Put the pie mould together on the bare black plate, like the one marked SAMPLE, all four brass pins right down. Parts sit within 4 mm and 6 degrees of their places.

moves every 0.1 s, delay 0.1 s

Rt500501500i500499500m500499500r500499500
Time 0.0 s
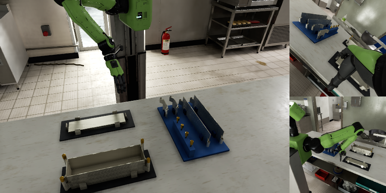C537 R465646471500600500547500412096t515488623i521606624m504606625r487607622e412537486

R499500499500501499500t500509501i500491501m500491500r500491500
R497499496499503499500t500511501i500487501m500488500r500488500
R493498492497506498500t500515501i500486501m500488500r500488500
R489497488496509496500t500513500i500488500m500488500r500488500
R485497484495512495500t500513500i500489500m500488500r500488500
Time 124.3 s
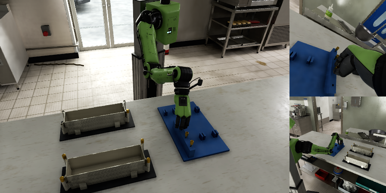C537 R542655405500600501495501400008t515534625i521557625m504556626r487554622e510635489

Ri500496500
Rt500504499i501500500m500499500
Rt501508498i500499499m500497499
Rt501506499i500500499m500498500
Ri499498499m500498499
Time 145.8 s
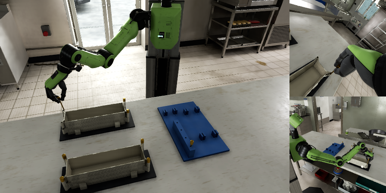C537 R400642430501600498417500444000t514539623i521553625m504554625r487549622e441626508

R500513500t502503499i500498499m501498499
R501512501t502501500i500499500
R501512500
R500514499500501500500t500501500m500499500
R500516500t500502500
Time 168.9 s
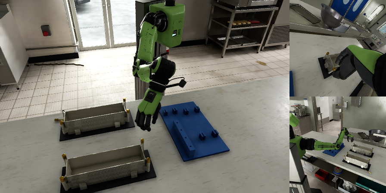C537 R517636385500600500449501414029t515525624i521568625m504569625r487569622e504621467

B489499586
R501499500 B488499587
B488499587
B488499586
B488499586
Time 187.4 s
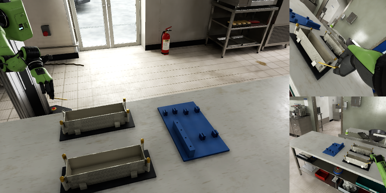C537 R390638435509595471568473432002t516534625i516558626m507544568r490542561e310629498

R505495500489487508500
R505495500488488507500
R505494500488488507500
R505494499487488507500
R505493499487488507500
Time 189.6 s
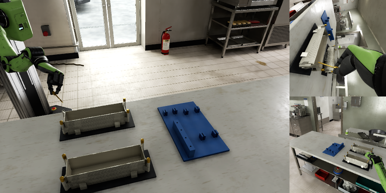C537 R397629432508564423598481494002t516534625i516558626m507544568r490542561e311631501

R502501501494496503500
R502501501494496504500
R502503501494496504500
R503503502494496504500
R503504502494496504500
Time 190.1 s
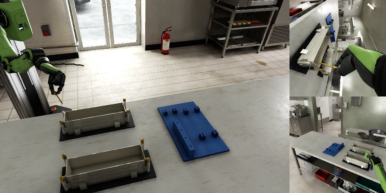C537 R398630432510555417599488504002t516534625i516558626m507544568r490542561e311633502

R502504502495496504500
R502505502495496504500
R502504502495496504500
R502504502495496503500
R502504502495497503500
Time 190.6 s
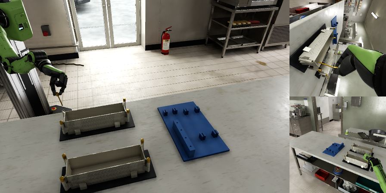C537 R400632433512547413599496511002t516534625i516558626m507544568r490542561e311635503

R502503501496497503500
R501502501
hold
hold
hold
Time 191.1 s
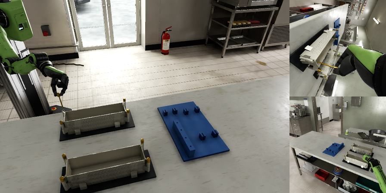C537 R400633433513544411599499515002t516534625i516558626m507544568r490542561e310635503

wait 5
R500503500
R499506499
R499509498
R499509498
R499509500
R499509501
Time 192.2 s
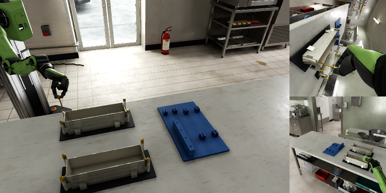C537 R400637432513544411599499515002t516534625i516558626m507544568r490542561e309637503

R500509500
R500510500
R500510501500499500500
R500510501
R500509500
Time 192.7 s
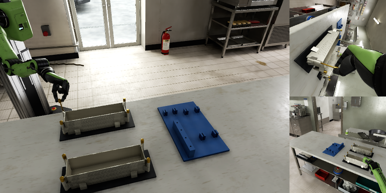C537 R400642433514544411599499515002t516534625i516558626m507544568r490542561e308638504

R500509500
R500509500t501507498
R500509501
R500507501
R501504500499499500500
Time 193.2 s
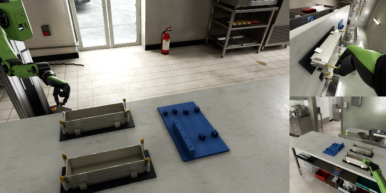C537 R400647433515544411599499516002t516534625i516558626m507544568r490542561e307640505

R501502500
R500501500500500500500
hold
hold
hold
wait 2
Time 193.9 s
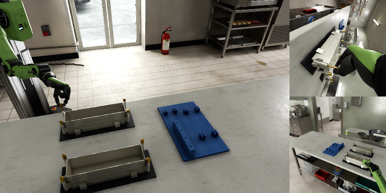C537 R400648432515544411599499516002t516534625i516558626m507544568r490542561e307640505

hold
R500499501
hold
R500499501
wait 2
R500503501
R500507500
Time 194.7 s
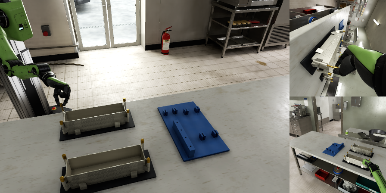C537 R400648433515544411599499516002t516534625i516558626m507544568r490542561e307640505

R500510500
R500511500500499500500
R500511501
R500510501
R500507500
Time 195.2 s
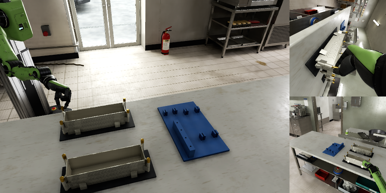C537 R400654433516544411598499517002t516534625i516558626m507544568r490542561e306641506

R500505500
hold
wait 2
Rt501503499i501497499
Rt499500500i500499500
Rt500499500i500502500
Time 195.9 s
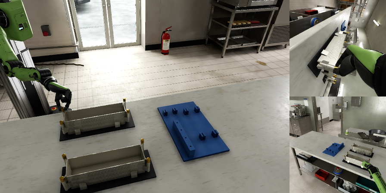C537 R400655433516544411598499517003t516533625i516558626m507544568r490542561e306641506

Rt500497500i499503500
Rt500496500i499504500
Rt500493499i499508499m500500502r500500501
Rt500487499i500514499r500499503
Ri500513499m500500502r500499504
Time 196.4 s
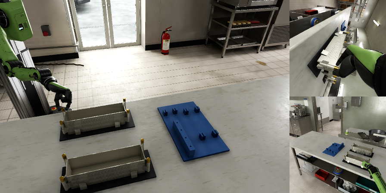C537 R400655433516544411598499518014t516526625i515566626m507544570r490541562e306641506

Rm500500502r500499504
Rm500500504
hold
hold
hold
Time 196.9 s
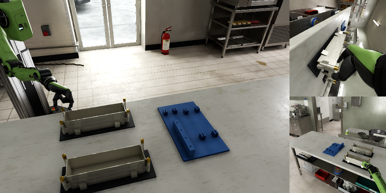C537 R400655433516544411598499517027t516518624i515575625m507544574r490540566e306641506

hold
R500497501
R500493502
R499490503
R499488504
R499486506
R499483508
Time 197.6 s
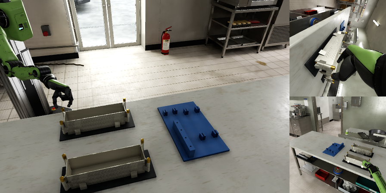C537 R400651434516544411598499517027t516518624i515575625m507544574r490540566e306642506

R498479512
R497474517500499500500
R496473518
R497476517
R498483513
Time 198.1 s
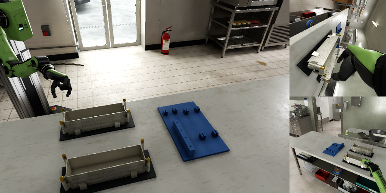C537 R398638442517543412598499518027t516518624i515575625m507544574r490540566e306642507

R499489508500499500500
R499494504
R499497502
hold
hold
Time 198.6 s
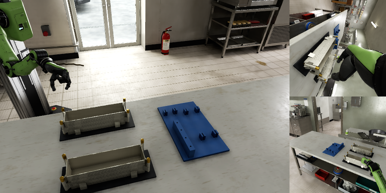C537 R397634445518544412598499519027t516518624i515575625m507544574r490540566e306643507

hold
hold
hold
hold
hold
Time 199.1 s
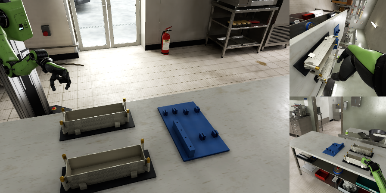C537 R397634445518544412598499519027t516518624i515575625m507544574r490540566e306643507

hold
hold
hold
hold
hold
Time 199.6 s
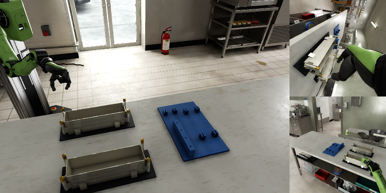C537 R397634445518544412598499519027t516518624i515575625m507544574r490540566e306643507

done
